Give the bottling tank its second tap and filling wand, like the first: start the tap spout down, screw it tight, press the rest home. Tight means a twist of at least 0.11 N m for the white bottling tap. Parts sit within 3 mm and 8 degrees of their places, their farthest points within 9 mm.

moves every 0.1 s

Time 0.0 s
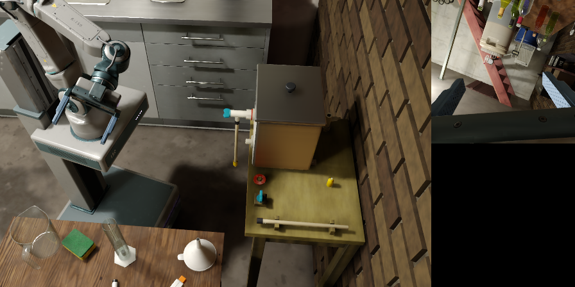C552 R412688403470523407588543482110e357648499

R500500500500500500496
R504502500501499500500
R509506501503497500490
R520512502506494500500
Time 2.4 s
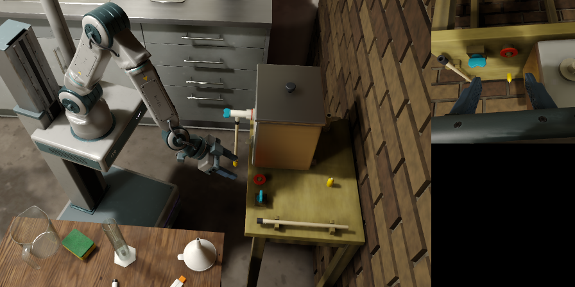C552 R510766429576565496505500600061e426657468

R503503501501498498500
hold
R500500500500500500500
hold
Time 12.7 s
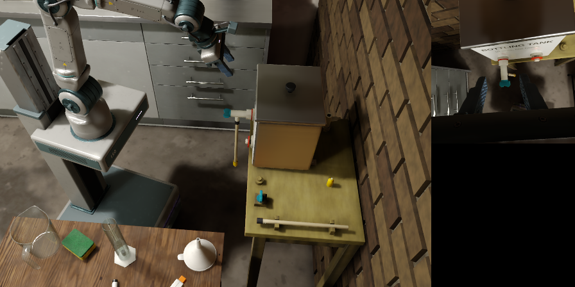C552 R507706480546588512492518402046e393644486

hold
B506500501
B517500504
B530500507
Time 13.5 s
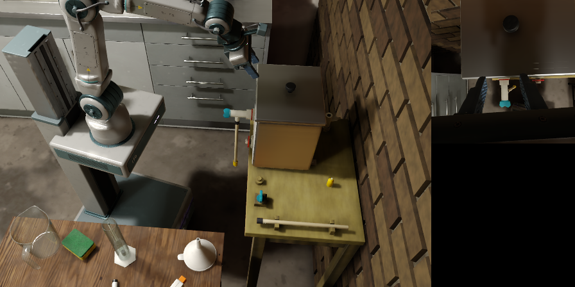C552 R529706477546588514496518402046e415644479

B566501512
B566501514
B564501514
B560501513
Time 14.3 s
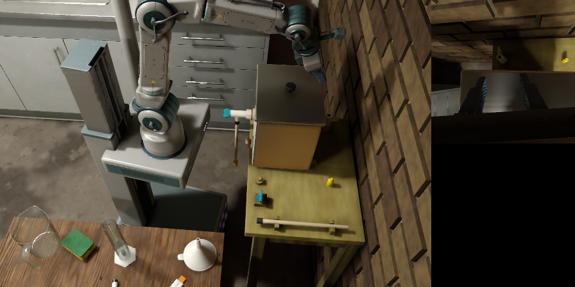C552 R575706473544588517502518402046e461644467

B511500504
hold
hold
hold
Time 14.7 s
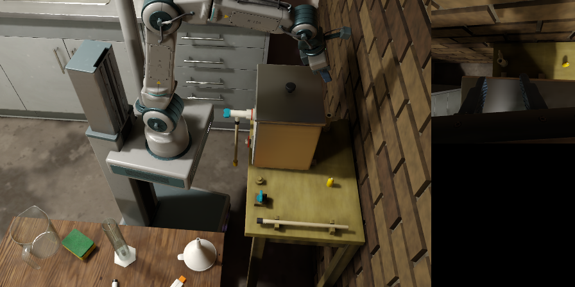C552 R578706473544588517503518402046e464644466

hold
R505503502501500501500
R511506505502500502500
R521511509503501504500
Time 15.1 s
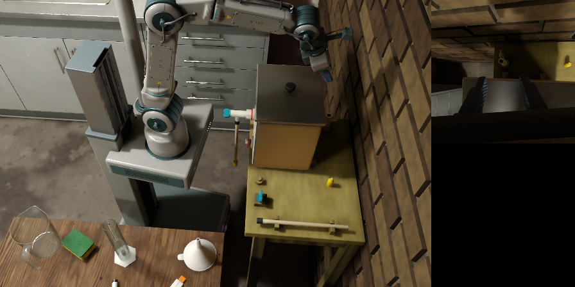C552 R580707474543588518503519402046e467645466

R529517513504502507500
R536525517506504510500
R539532519507507512500
R536540519508513515500
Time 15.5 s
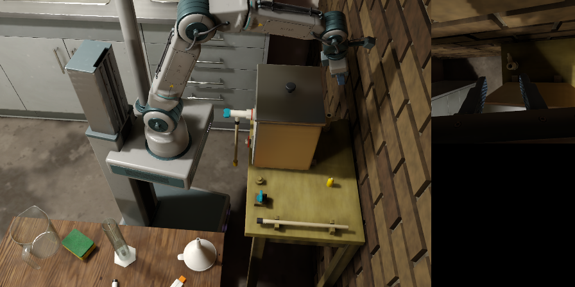C552 R592715480534591522496525403046e488651463

R529545518508518517500
R517547514506522518500
R507546510504525518500
R498544506502527517500
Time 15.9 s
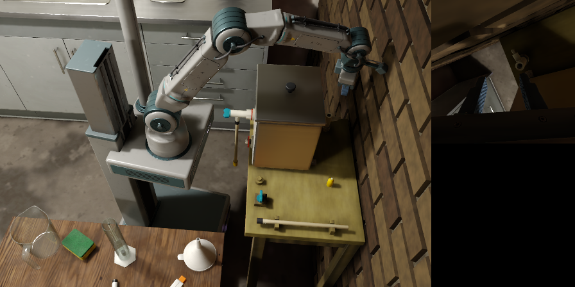C552 R602737487514596524457528414046e508661465

R493543504500527516500
R490541503499527516500
R489539502498527515500
R490535502498524513500
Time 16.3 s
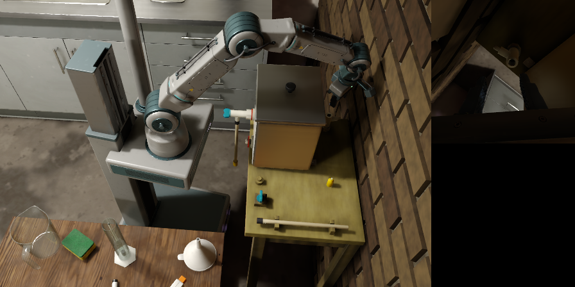C552 R598755489500598519422512439046e516668470

R491529502498519510500
R494520501498514507500
R496512500498509504500
R498506500499504502500
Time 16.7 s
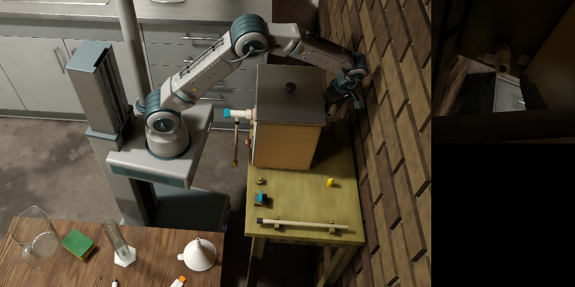C552 R595764489492598517410501457046e519671473

hold
hold
R500499500
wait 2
R500506500
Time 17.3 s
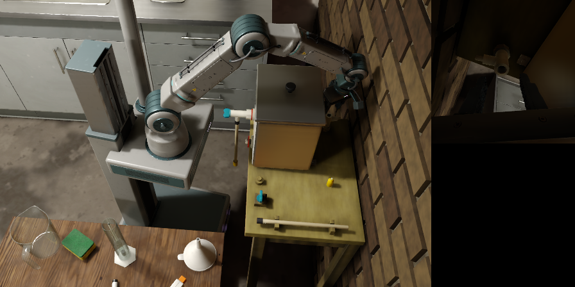C552 R595764489492598517409500458046e519671473

R500512501
R500518502
R500520502
R499519502
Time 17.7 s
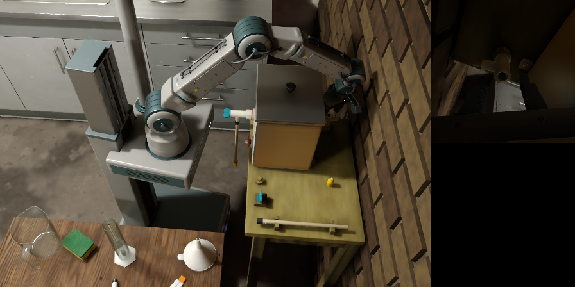C552 R595771490492598517409500458046e522674473

R500514502
R500507501
hold
hold
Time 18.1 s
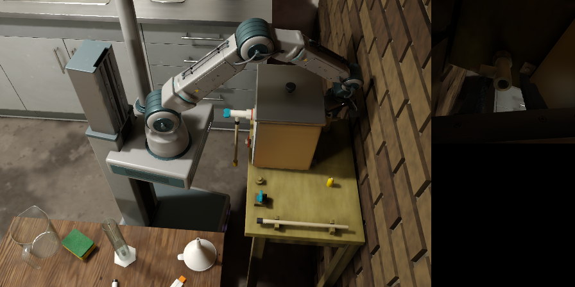C552 R595775490492598517409500458046e523675474

R500500500501500500460
R500500500501500500460
R500500500500500500472
hold
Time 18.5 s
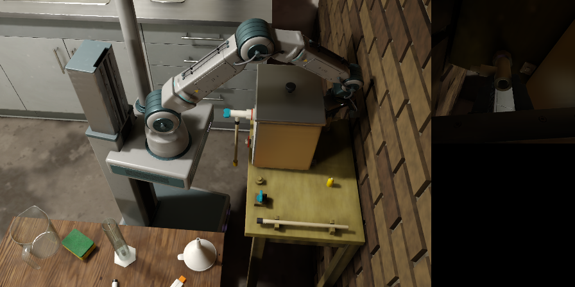C552 R595775490492598518409500458023e523675473

hold
hold
R500493499
R500486499
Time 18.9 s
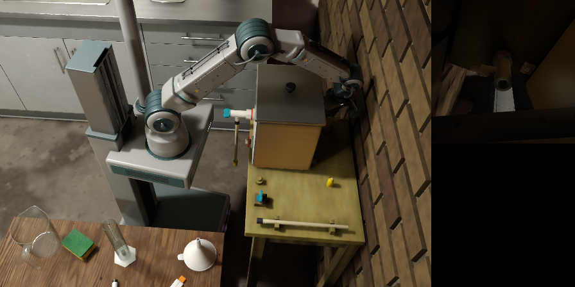C552 R595775491492598518409500458023e522675473

R500477498500499499500
R501472498501496498500
R504467497501488495500
R506463497502479491500
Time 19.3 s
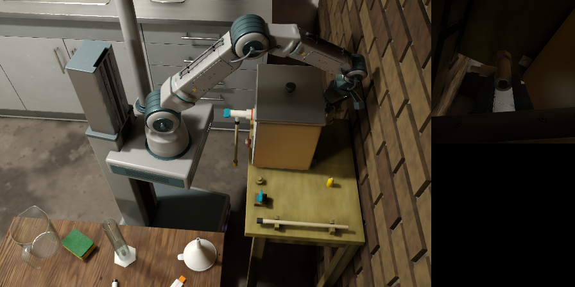C552 R596763490494598518413504451023e519671472

R508461497502473488500
R509460497502471486500
R510460497501471486500
R509459497499471485500
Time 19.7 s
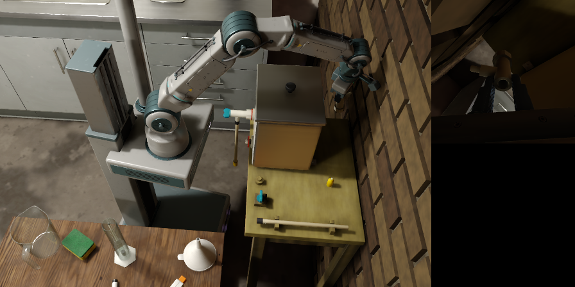C552 R600746488505598521442520421023e512665468

R506457497497471484500
R502454497495472483500
R498451496492474482500
R493447495488476481500
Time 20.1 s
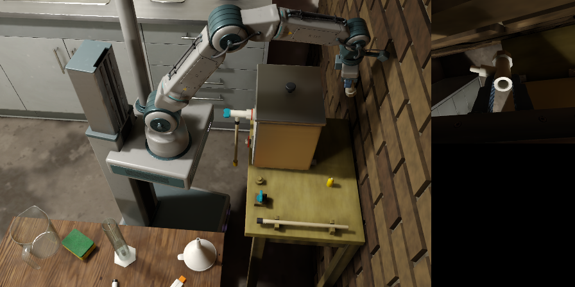C552 R601727487521596519485523404023e502658465

R485444494485480481500
R479443493482484481500
R474444493481489482500
R472448493481493484500
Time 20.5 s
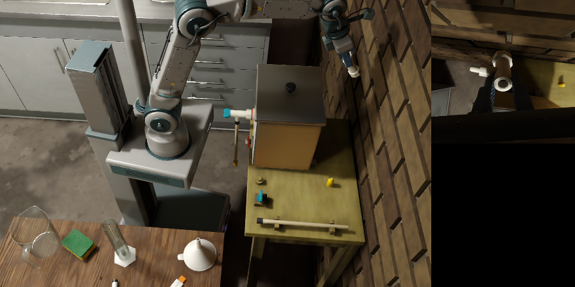C552 R593703484544589504513498401023e480648468

R474456493483496487500
R479464494486498490500
R486475496490499493500
R491485498493500496500
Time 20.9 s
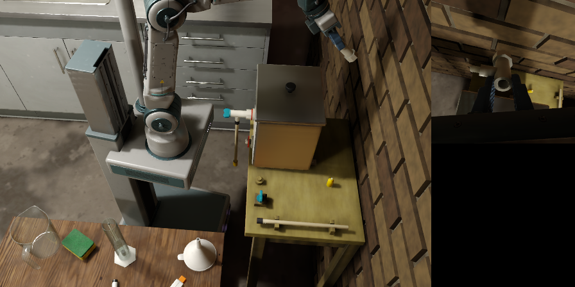C552 R584687482558580489516475404023e464644469

R496493499
hold
hold
B499500500
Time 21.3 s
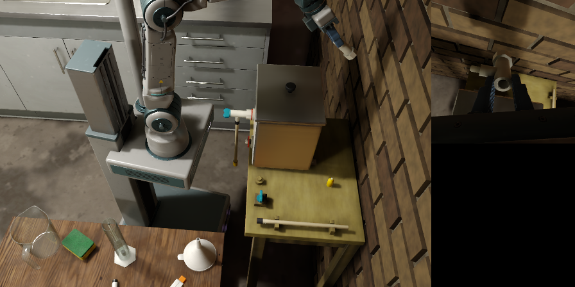C552 R583685481559579486515472405023e463644469

B494500500
B485500500
R499499500500499499500 B474500500
B464500500
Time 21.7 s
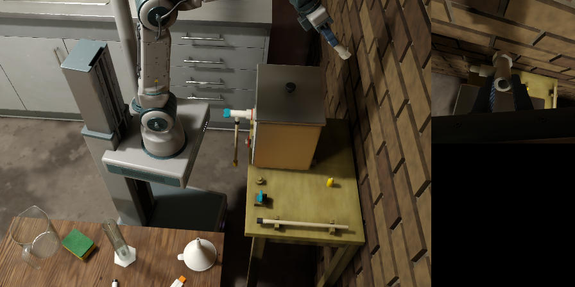C552 R578686483560579487515472405023e457644471

B455500500
B447500500
B441500500
B436500499
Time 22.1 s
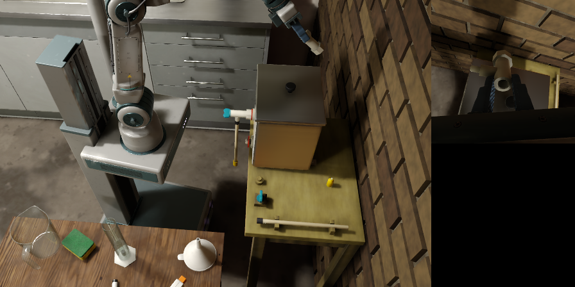C552 R557685488560579487516472405023e436644476

B433500499
B431500499
B431500500
B434500500
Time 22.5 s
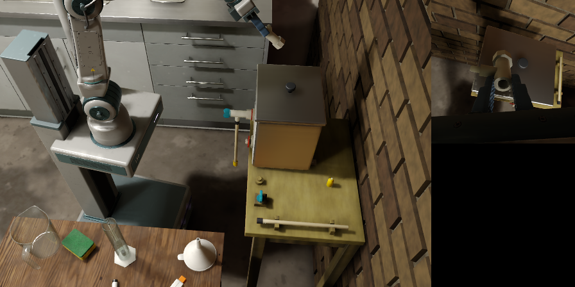C552 R528685495560579487515472405023e407644483

B438500500
B444500500
B451500500
B459500500
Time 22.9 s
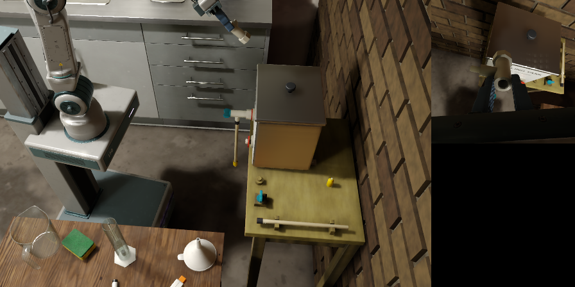C552 R507685501560579487515472405023e384644489

B469500500
B479500500
B490500500
hold
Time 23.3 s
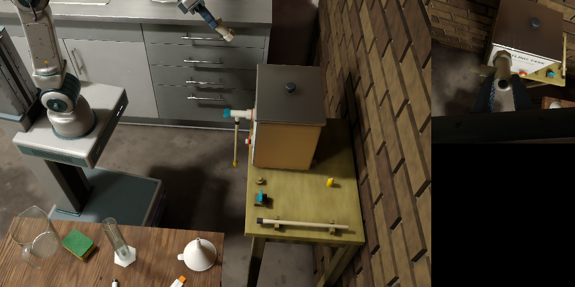C552 R495685504560579487515472405023e374644492

hold
hold
hold
hold
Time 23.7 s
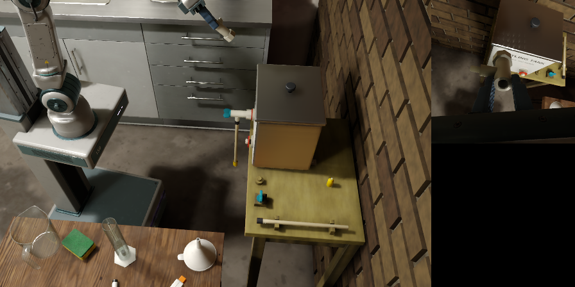C552 R495685503560579487515472405023e374644491

R500500500
hold
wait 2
R500503500e500503500
R500508500e500509500
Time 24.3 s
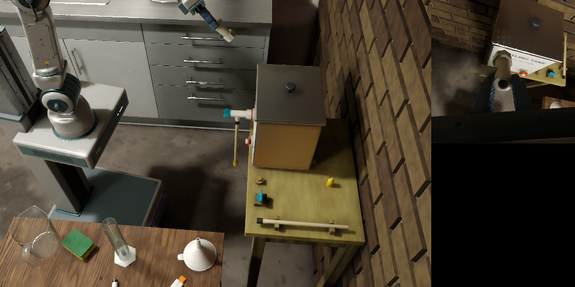C552 R495686504560579487515472405023e374645492

R500514500e500514500
R500518500e500518500
R500522499e500520500
R500527499e500521500
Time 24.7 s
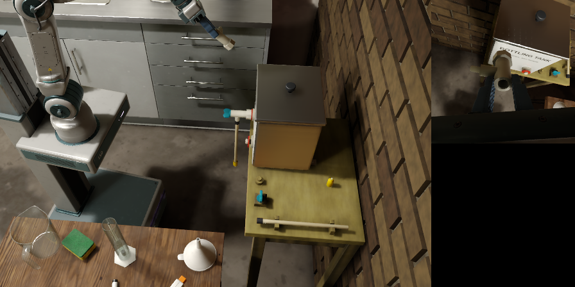C552 R495695503560579487515472405023e374652492

R500524500e500521500
R500520500e500521500
R500519500e500521500
R500521500e500521500
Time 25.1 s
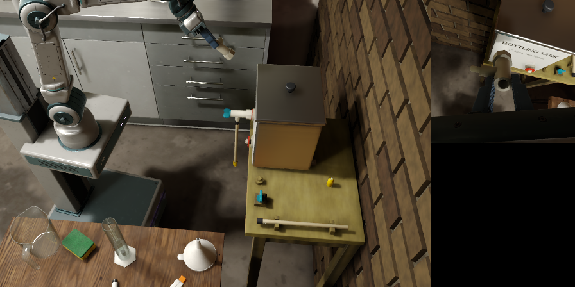C552 R495703503560579487515472405023e374661492

R500522500e500521500
R500520500e500521500
R500520500e500521500
R500521500e500521500
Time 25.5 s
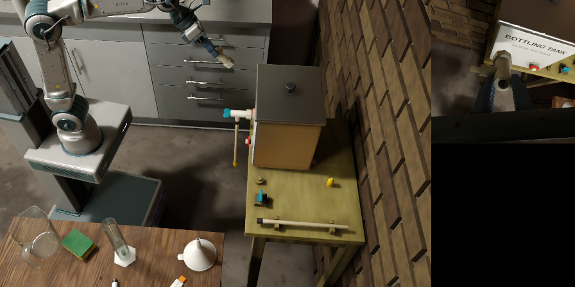C552 R495714503560579487515472405023e374670492

R500521500e500521500
R500521500e500521500
R500521500e500521500
R500519500e500521500
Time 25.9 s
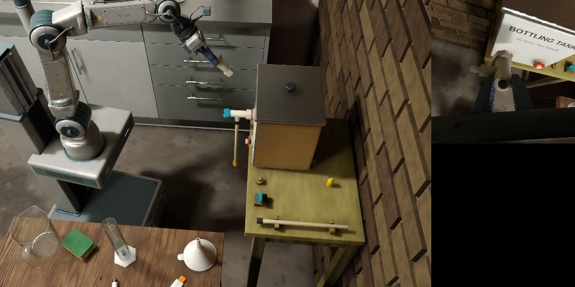C552 R495723504560579487515472405023e374679492

R500520500e500521500
R500520500e500521500
R500521500e500521500
R500521500e500521500
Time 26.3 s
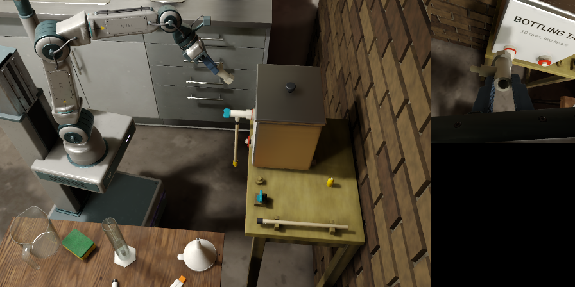C552 R495730504560579487515472405023e374688492

R500521500e500521500
R500520500e500521500
R499517499e500521500
R499513499e500519500
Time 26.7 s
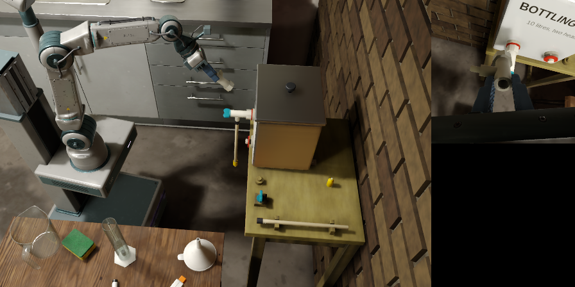C552 R495740503560579487515472405023e374697492

R500507500e500512500
hold
hold
hold
hold
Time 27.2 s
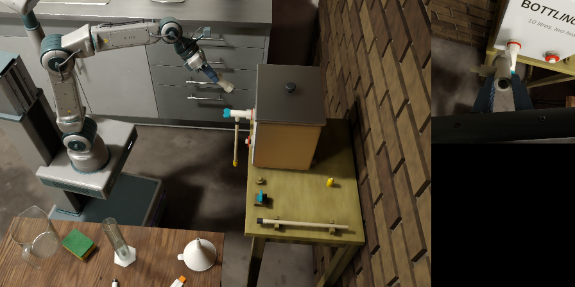C552 R495741504560579487515472405023e374700492

hold
R497502495500499498500
R494504489499497495500
R490507481498494491500
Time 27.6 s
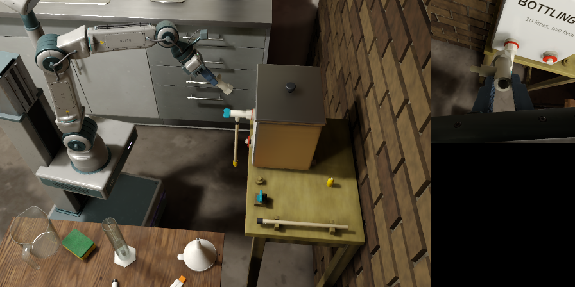C552 R494742501564576488517471406023e371699491

R487510473496492487500
R485514464493489483500
R483518459489487480500
R486521457484487478500
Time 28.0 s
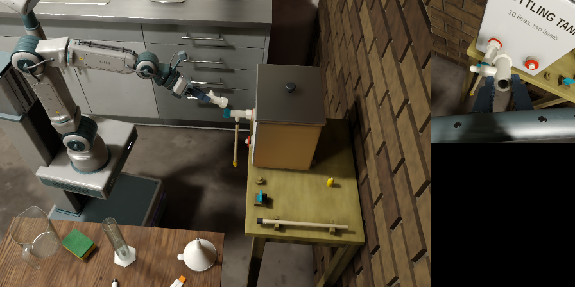C552 R487749485583555493523454414023e354700490

R490521461480487479500
R496521467475489481500
R500520473473492483500
R505520478471495486500
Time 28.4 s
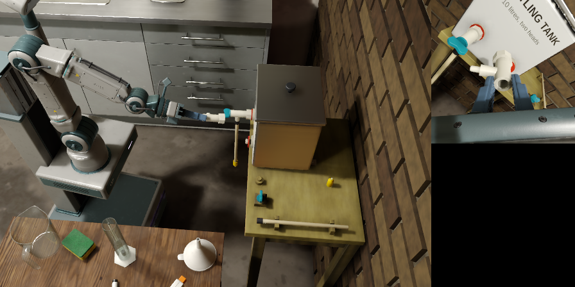C552 R486758472596528491517422440023e352700491

R509519481470497488500
R512519485468499490500
R514518489467502492500
R517517492467504494500
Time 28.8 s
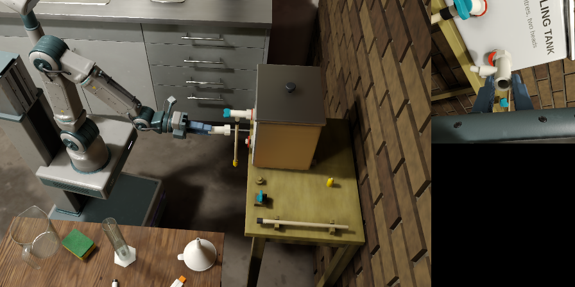C552 R491766466598509483506402483023e369699490

R518517495468505496500
R518516497470506498500
R516513498474506499500e541509493
R512510499480504499500
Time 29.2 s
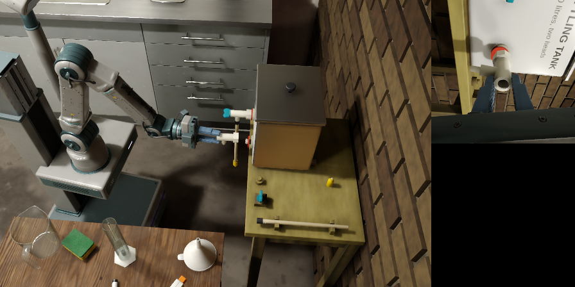C552 R498772465597497475503403523023e388702484

R507506500487503499500
R503503498494502500500
hold
hold
hold
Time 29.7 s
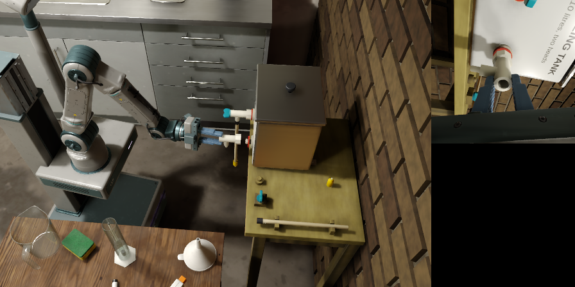C552 R500773464596495473503405531023e393704483

R500499500
R502498498
R503498496501500500500
R503499495
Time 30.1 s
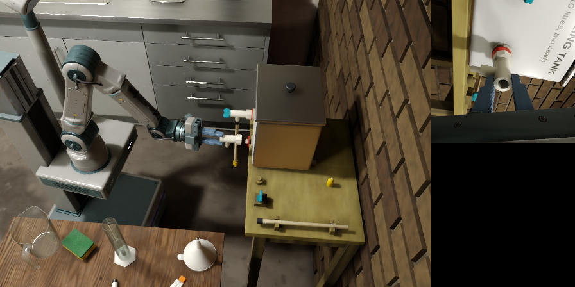C552 R501773463596495473503405530023e393704483

R503499495
R504498496500499500500
R505498497
R505499497501500500500
